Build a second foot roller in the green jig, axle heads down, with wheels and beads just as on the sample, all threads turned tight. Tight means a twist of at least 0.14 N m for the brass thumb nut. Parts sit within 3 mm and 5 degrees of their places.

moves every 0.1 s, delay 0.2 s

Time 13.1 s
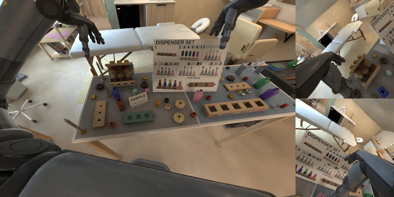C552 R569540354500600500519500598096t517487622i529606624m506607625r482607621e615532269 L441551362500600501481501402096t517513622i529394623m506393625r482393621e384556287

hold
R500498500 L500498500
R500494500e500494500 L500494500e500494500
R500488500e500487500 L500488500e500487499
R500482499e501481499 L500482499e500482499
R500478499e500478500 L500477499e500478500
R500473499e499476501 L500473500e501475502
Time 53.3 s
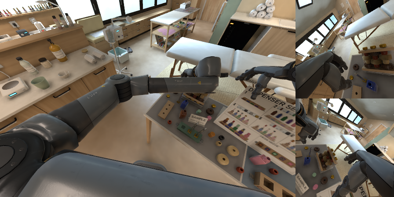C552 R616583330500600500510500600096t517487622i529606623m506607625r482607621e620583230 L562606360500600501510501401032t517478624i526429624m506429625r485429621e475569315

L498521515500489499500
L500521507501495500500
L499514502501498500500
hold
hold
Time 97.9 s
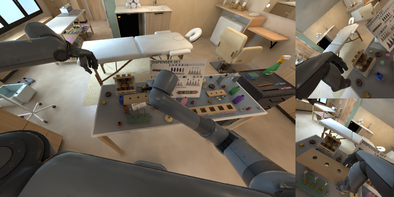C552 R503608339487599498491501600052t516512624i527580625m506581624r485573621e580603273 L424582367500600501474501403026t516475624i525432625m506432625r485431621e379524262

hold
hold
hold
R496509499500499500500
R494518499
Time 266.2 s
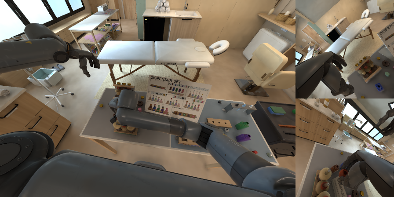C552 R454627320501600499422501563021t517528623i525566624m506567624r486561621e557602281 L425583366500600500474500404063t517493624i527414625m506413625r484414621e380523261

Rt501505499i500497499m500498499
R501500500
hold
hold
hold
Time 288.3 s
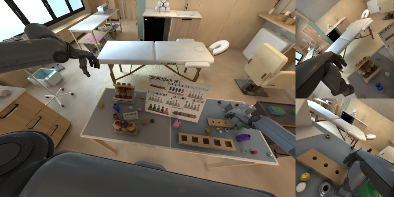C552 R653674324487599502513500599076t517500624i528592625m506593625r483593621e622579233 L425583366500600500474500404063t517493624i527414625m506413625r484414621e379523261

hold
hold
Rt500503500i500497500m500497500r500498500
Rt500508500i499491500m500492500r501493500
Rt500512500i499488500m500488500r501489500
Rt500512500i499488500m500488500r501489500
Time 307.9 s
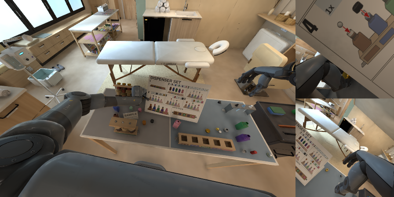C552 R618583331500600500510500599068t517504624i527589625m506589625r484589621e627551218 L489674390485599507460501408026t517475623i525433625m506432625r487460562e426586311

Lr500500504
hold
Lr500500502
hold
hold
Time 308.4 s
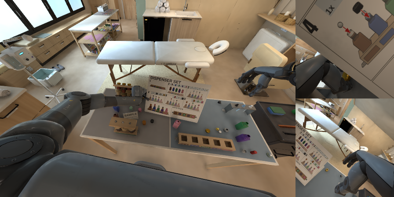C552 R618583331500600500510500599068t517504624i527589625m506589625r484589621e627551218 L489674390485599507460501408044t516484623i526423625m506423625r487460566e426586311

hold
L500495500
L500490500
L498484501
L495481502
L494482502
L495488502e493490504
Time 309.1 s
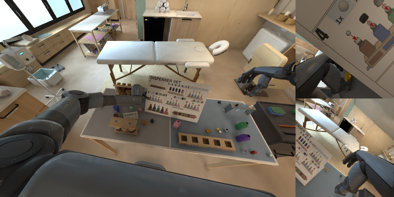C552 R618583331500600500510500599068t517504624i527589625m506589625r484589621e627551218 L489668391485599507460501408044t516484623i526423625m506423625r487460566e423583311

L497493502
hold
hold
hold
hold
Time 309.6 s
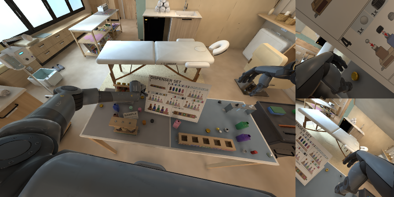C552 R618583331500600500510500599068t517504624i527589625m506589625r484589621e627551218 L487664391485599507460501408044t516484623i526423625m506423625r487460566e421579312

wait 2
L500493500
L500488500
L500497500
L500510499
L500510499
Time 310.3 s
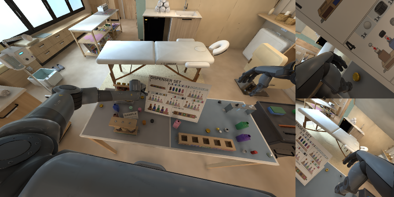C552 R618583331500600500510500599068t517504624i527589625m506589625r484589621e627551218 L487661391485599507460501408044t516484623i526423625m506423625r487460566e420578312

hold
hold
hold
hold
hold
hold
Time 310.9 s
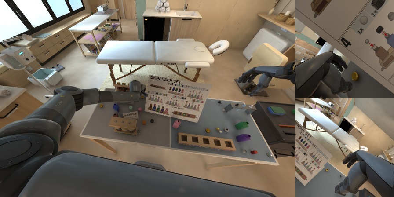C552 R618583331500600500510500599068t517504624i527589625m506589625r484589621e627551218 L487664391485599507460501408044t516484623i526423625m506423625r487460566e421580312

L502506499
L505513498
L506518497
L504520498
L502516498
L501509499
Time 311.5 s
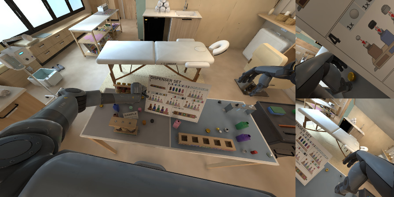C552 R618583331500600500510500599068t517504624i527589625m506589625r484589621e627551218 L489670390485599507460500408044t516484623i526423625m506423625r487460566e425584311

L499504500
hold
L500500500
Lt500497500i500503500m500503500
Lt500491500i499509500m500508500
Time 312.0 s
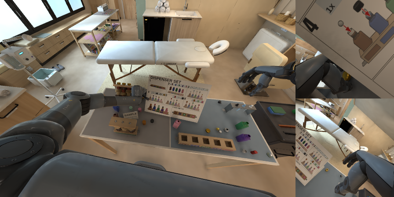C552 R618583331500600500510500599068t517504624i527589625m506589625r484589621e627551218 L489674390485599507460501408043t516483623i526424625m506423625r487460566e426586311

Lt500488500i499512500m500512500
Lt500489500i499512500m500512500
Lt500491500i499506500m500505500
Lt500501500i500501500m500501500
Lt501496499i500503499m500502499
Lt501491497i500506498m500505498r500500497
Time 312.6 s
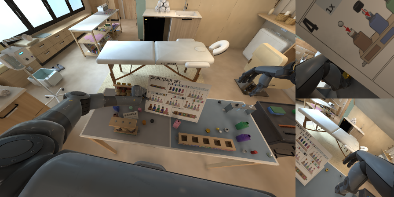C552 R618583331500600500510500599068t517504624i527589625m506589625r484589621e627551218 L489673390485599507460501408023t516474624i525435625m506434625r487460566e426586311

Lt502487496i499507497m500506497
Li500506498r500500497
Lt501487497i499508498m500507498r500500497
Lr500500497
Lr500500497
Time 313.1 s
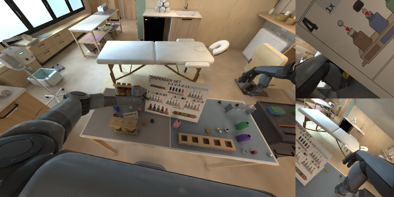C552 R618583331500600500510500599068t517504624i527589625m506589625r484589621e627551218 L489674390485599507460501408021t517472623i525436624m506435624r487460563e426586310

L500498500r500500497
L500493500
L500488500e495491503
L499485500r500499498e494489504
L500485500
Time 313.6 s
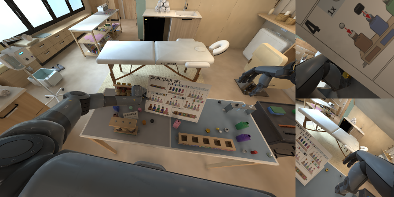C552 R618583331500600500510500599068t517504624i527589625m506589625r484589621e627551218 L489672390485599507460501408021t516473623i525436625m506435625r487460559e425584311

L500491500
L500497500r500499499
hold
hold
hold
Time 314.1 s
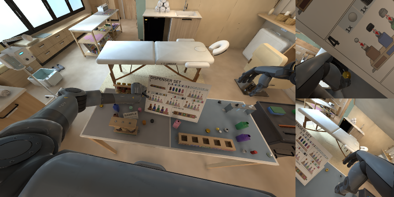C552 R618583331500600500510500599068t517504624i527589625m506589625r484589621e627551218 L489667390485599507460501408021t516473623i525436625m506435625r487458557e423582312

Le501490506
Le503481511
Le505478512
L499500500e507479511
Le508479510
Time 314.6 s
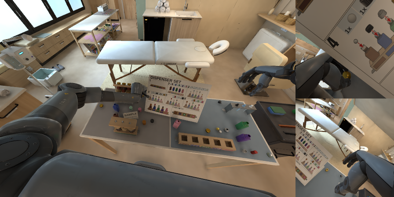C552 R618583331500600500510500599068t517504624i527589625m506589625r484589621e627551218 L490667390485599507460501408021t516473623i525436625m506435625r487458557e424575315

L499499500e509479510
L499499500e510480509
L499499500e507487506
Le503494502
hold
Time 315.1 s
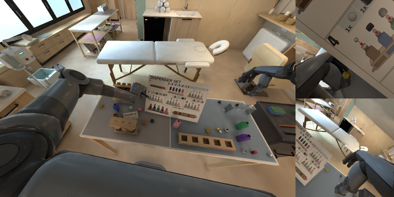C552 R618583331500600500510500599068t517504624i527589625m506589625r484589621e627551218 L489667390485599507460501408021t516473623i525436625m506435625r487458557e429565320

hold
hold
L501493499
L501485499
L501473500
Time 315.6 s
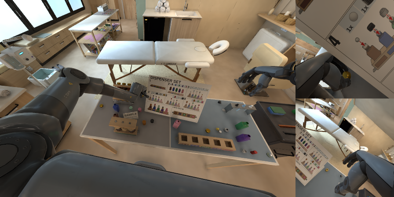C552 R618583331500600500510500599068t517504624i527589625m506589625r484589621e627551218 L490666390485599507460501408021t516473623i525436625m506435625r487458557e429565320

L500463500
L500457500e491468502
L500456500e493465501
L500455500e492465498
L500455500e493468497
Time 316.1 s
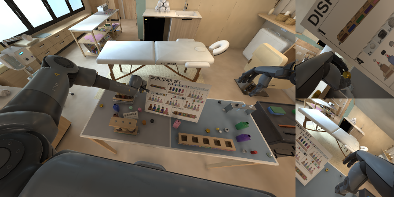C552 R618583331500600500510500599068t517504624i527589625m506589625r484589621e627551218 L490647390486599508460501408021t516473623i525436625m506435625r487458557e424550321

L501455498e492470495
L502455496499499500500e493471494
L504455491500498500500e494471493
L507456485500497500500
L510457478500496501500
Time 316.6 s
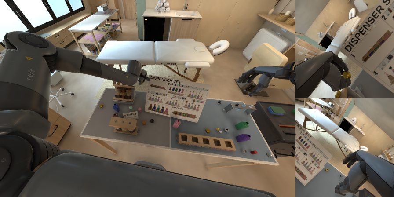C552 R618583331500600500510500599068t517504624i527589625m506589625r484589621e627551218 L491620387486599507462501408021t516473623i525436625m506435625r487458557e419533318

L512460473499494501500
L513468470499494500500
L514479468500494500500e503485496
L514496469500494500500e508492501
L514512470499494500500
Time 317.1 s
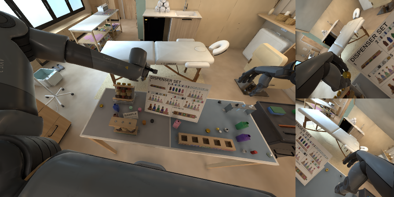C552 R618583331500600500510500599068t517504624i527589625m506589625r484589621e627551218 L498603371485599506471502404021t516473623i525436625m506435625r487458557e417523314

L513528472499494501500
L512539473500494501500
L512543473500495500500e518521513
L511540475500496500500e520521512
L508530481500497500500e516518509
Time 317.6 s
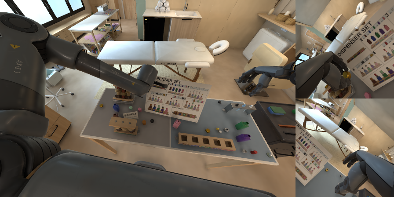C552 R618583331500600500510500599068t517504624i527589625m506589625r484589621e627551218 L503619357484599504481501402021t516473623i525436625m506435625r487458557e425529319

L504519488500498500500e509512505
L501508494
L500502498
hold
hold
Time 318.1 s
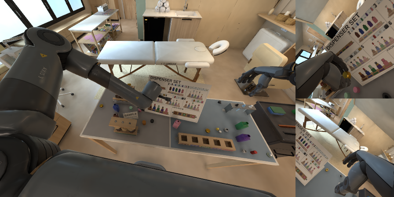C552 R618583331500600500510500599068t517504624i527589625m506589625r484589621e627551218 L506629351484599503484501401021t516473623i525436625m506435625r487458557e430536322

Li500506499r500499500
B500500507
B500500521
L499500500500499499500 B500500537
R497500502 B500500550
L497500501 B500500560
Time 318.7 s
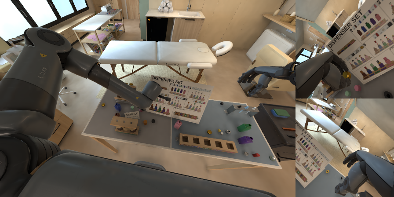C552 R618583331500600500510500599068t517504624i527589625m506589625r484589621e626551218 L505629351484599503485501401021t516473623i525436625m506435625r486457556e429536322

R497499501 B500500568
B500500572
B500500572
L500499499 B500500570
B500500566
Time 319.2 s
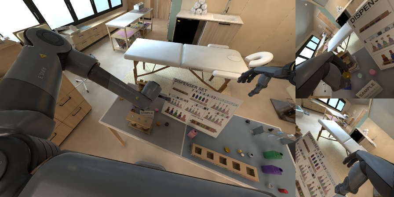C552 R617583331500600500510500599068t517504624i527589625m506589625r484589621e627551218 L506629351485599503485501401021t516473623i525436625m506435625r486457556e430536322

B500500559
B500500548
B500500534
R502500498 B500500520
L502499498500500501500
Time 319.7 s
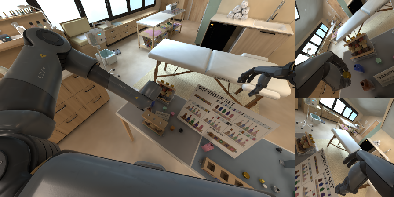C552 R618583331500600500510500599068t517504624i527589625m506589625r484589621e627550218 L506629351485599503485501401021t516473623i525436625m506435625r486457556e430536321

R503500498 L503499499
hold
hold
L499500500
hold
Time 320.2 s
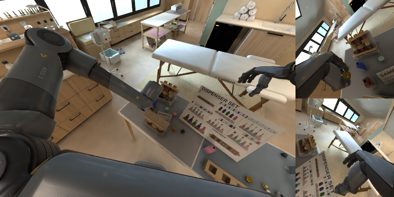C552 R618583331500600500510500599068t517504624i527589625m506589625r484589621e626551218 L506629351484599503485501401021t516473623i525436625m506435625r486457556e430536322

hold
hold
L503499493500498500500
L506497484500496500500
L511496470500494500500
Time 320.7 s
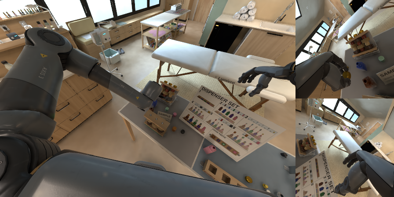C552 R618583331500600500510500599068t517504624i527589625m506589625r484589621e627551218 L506629350484599503486501401021t516473623i525436625m506435625r486457557e431536322

L516495458500492500500e523502505
L519493452500490500500e531502505
L519493450500489501500
L519494449500489501500
L518496453500490500500
